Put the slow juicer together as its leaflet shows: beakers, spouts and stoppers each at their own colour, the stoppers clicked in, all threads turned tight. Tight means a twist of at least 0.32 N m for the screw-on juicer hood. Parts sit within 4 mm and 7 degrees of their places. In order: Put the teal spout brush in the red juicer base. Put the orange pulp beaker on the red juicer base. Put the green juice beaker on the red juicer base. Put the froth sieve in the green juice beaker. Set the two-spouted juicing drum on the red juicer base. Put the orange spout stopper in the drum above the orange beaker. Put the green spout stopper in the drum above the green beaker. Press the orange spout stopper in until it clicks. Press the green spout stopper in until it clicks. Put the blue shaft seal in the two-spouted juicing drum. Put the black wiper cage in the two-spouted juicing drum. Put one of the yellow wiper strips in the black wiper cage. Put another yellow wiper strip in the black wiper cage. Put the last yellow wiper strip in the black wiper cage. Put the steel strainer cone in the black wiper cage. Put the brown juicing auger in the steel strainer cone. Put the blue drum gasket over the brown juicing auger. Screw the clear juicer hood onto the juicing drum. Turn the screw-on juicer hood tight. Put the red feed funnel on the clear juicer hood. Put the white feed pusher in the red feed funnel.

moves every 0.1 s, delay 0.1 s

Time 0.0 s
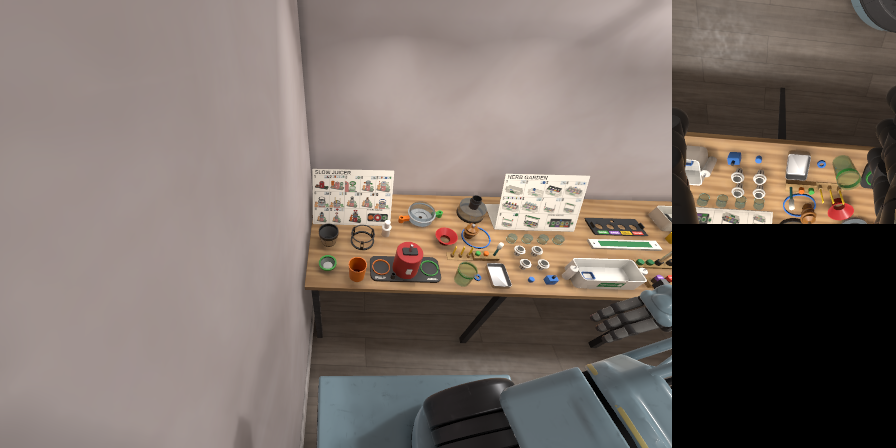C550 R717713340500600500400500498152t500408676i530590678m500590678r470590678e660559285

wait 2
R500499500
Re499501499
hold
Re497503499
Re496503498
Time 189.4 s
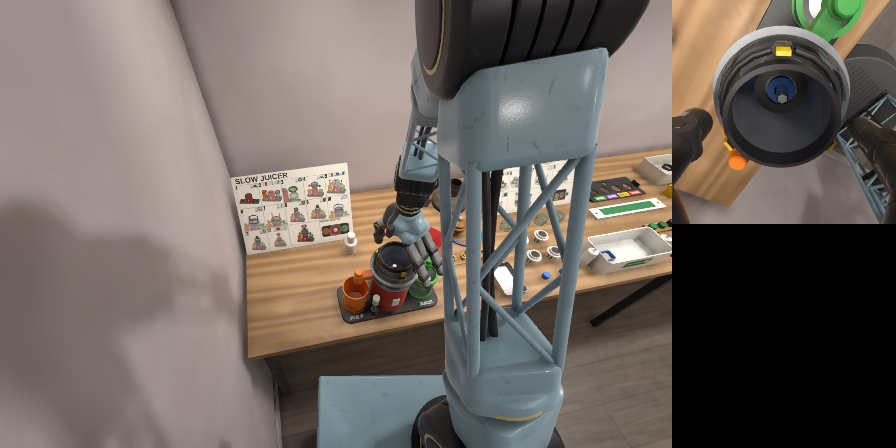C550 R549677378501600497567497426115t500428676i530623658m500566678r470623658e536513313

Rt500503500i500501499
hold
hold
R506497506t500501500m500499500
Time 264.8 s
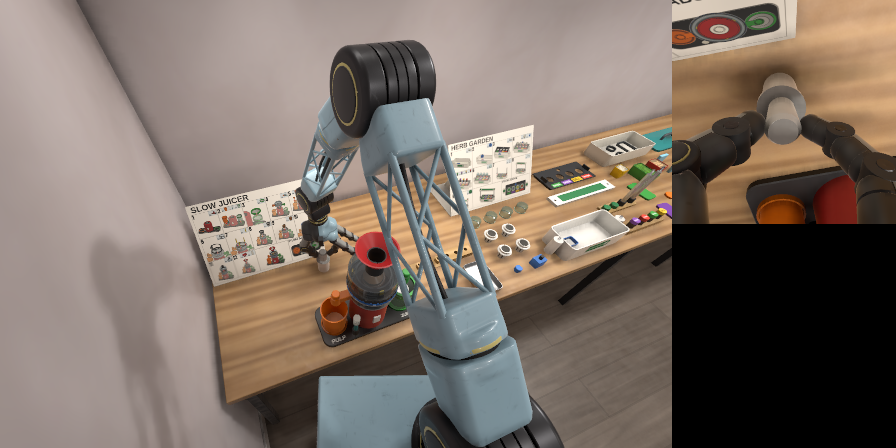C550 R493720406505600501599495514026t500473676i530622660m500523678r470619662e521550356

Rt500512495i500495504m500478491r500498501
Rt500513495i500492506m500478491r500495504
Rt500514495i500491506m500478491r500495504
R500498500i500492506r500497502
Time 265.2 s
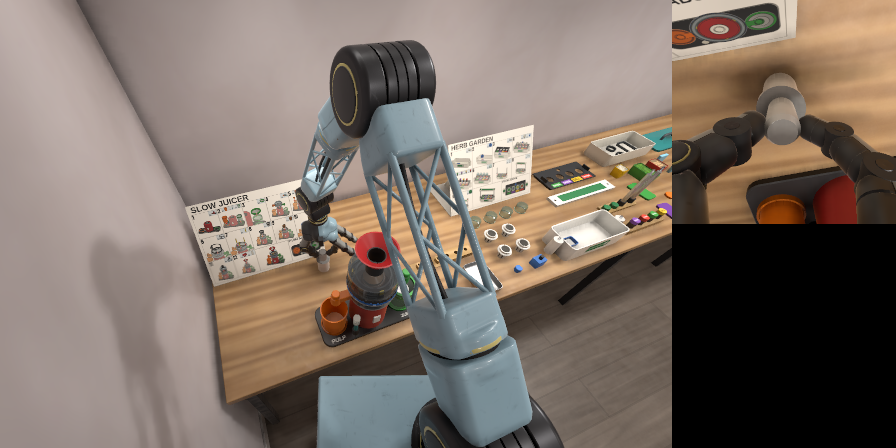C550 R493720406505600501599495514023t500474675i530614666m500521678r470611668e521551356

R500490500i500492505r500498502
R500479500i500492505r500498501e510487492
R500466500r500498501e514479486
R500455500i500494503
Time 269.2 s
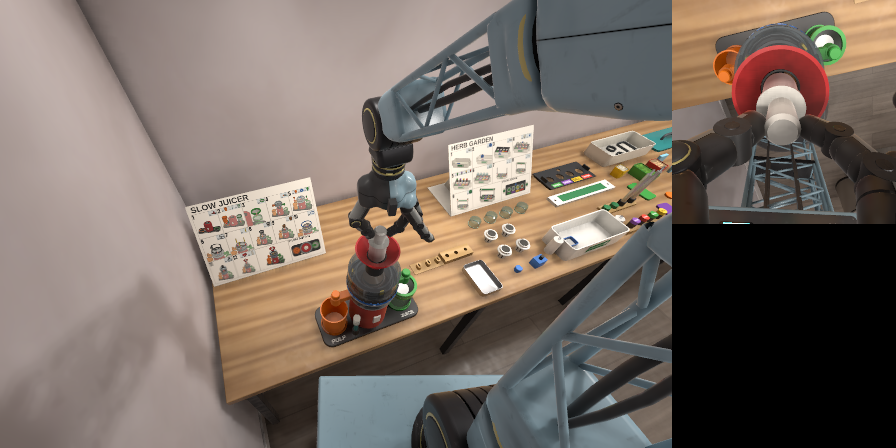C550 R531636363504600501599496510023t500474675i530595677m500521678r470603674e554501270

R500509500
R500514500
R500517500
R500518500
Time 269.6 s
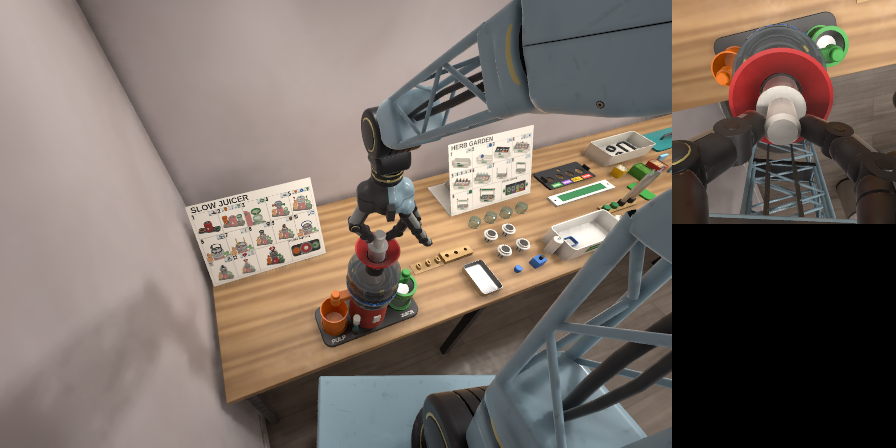C550 R531642363504600501599496510023t500474675i530595677m500521678r470603674e554501274

R500518500500500501500
R500517500
R500513500
R500508499
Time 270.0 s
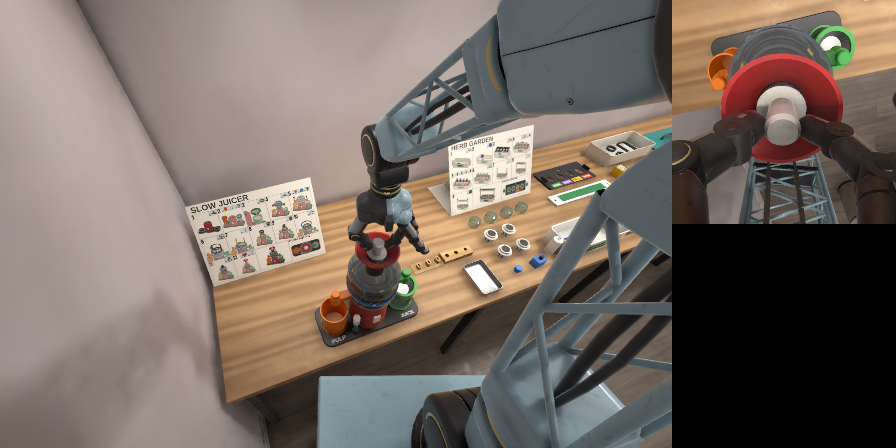C550 R531649363503600500599496510023t500474675i530595677m500521678r470603674e553502280

hold
R500501500
hold
hold
Rt500511497m500484495r500504497
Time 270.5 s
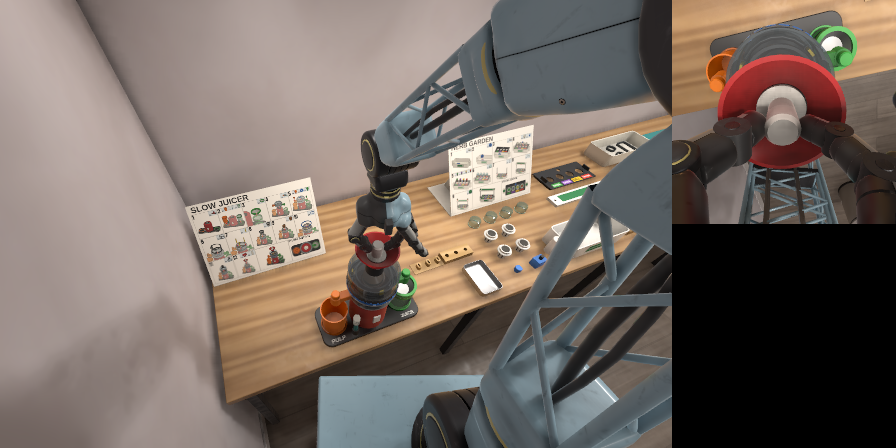C550 R531650363503600500599497510023t500474675i530595677m500521678r470602674e553502281

Rt500504499m500494499r500502499
Rt500499500m500501500r500501500
hold
Rt500499500
Rt500499500m500500499r500499500
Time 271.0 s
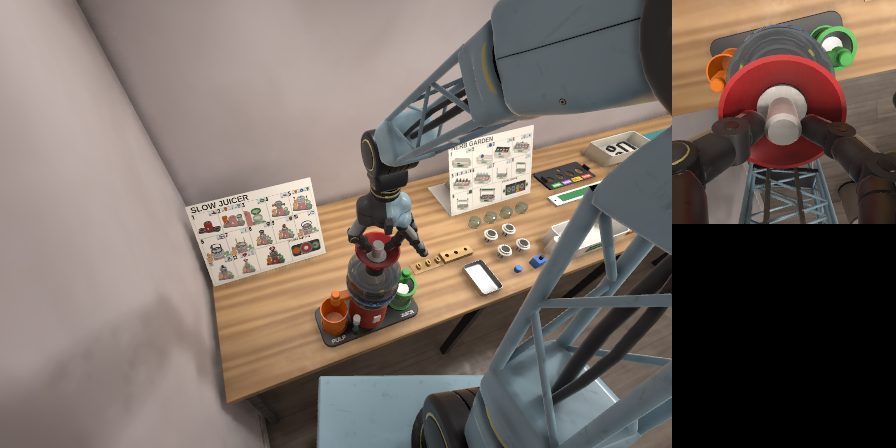C550 R531650363503600500599497510027t500473676i530595677m500523678r470603674e553502280

R500500500500501500500t500497500i500505497m500503500r500504498
Rt500492500i500514493m500509500r500510493
Rt500492500i500517491m500510500r500515490
R500498500t500495500i500516490m500506500r500512491
R500492500500499500500t500499500i500513491r500512491
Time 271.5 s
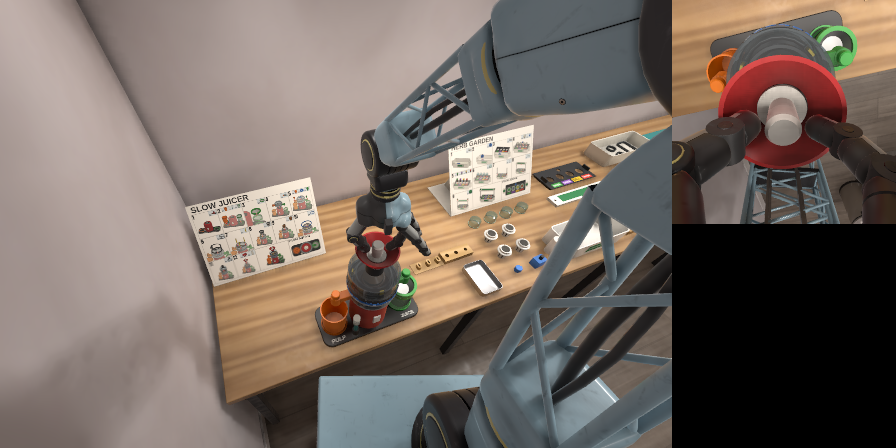C550 R531650363503600500600497509042t500466676i530609669m500531678r470614666e553502280

R500484500i500511492r500506495
R501475499i500509492r500509492
R501467499r500505496
R500461500i500504496r500504496
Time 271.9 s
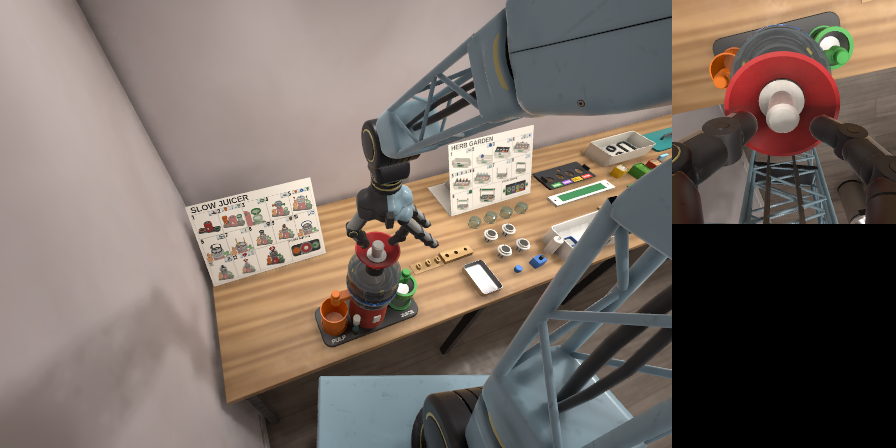C550 R531641362503600501599497510043t500466676i530621660m500532678r470621660e554501272

R500459500
R500464500r500502498
R500471500
R500483501
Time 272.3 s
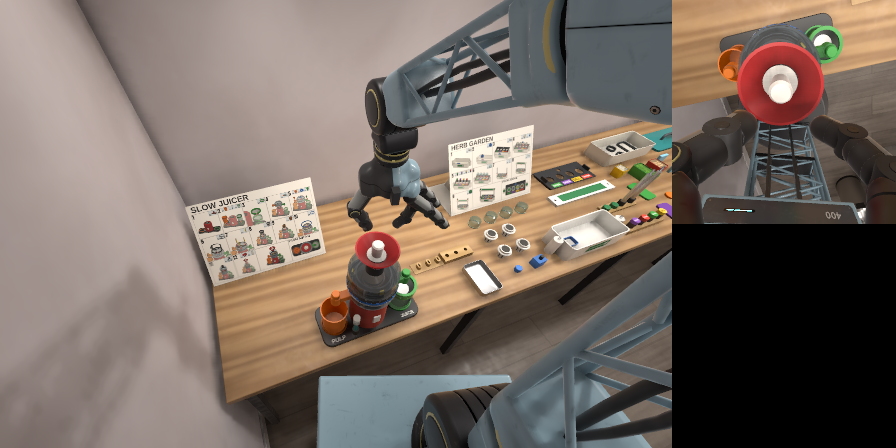C550 R531625363503600501599497510043t500466676i530624657m500532678r470625657e555501263

hold
hold
hold
hold
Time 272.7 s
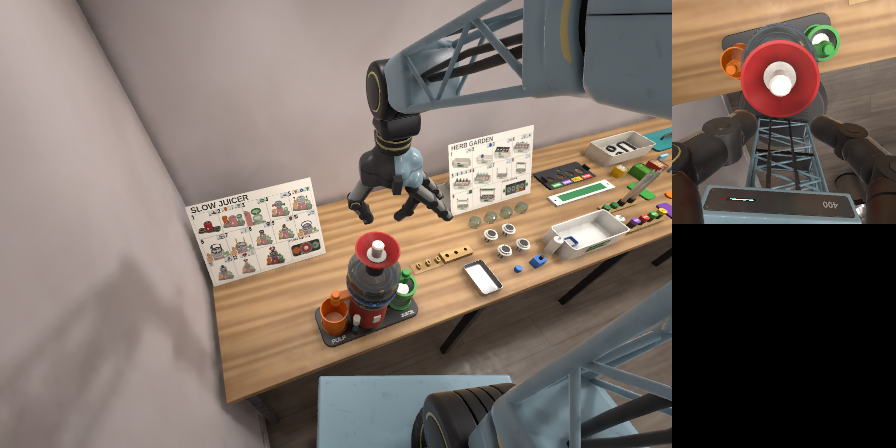C550 R531622363503600501599496510043t500466676i530624657m500532678r470625657e555501262

hold
hold
hold
hold
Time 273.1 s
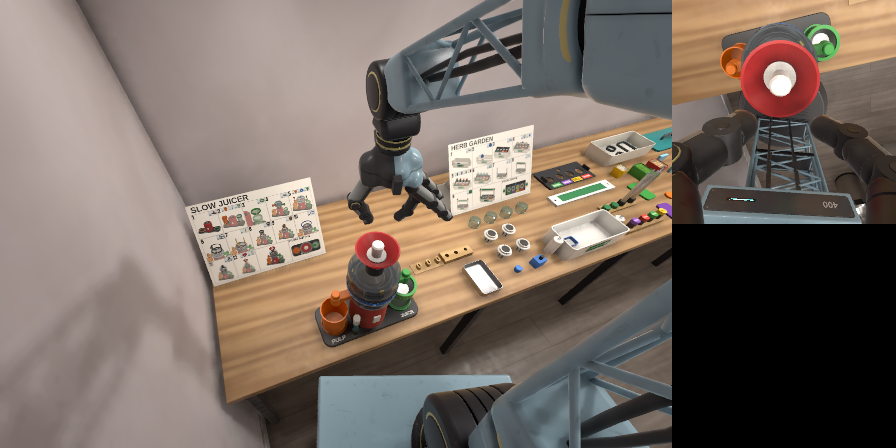C550 R531622363503600500599496510043t500466676i530624657m500532678r470625657e555501262

hold
hold
hold
hold
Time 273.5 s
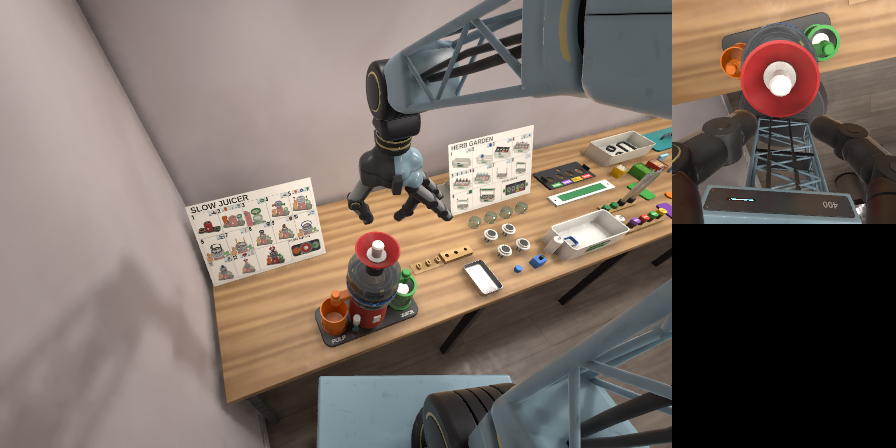C550 R531622363503600500599496510043t500466676i530624657m500532678r470625657e555501262

done
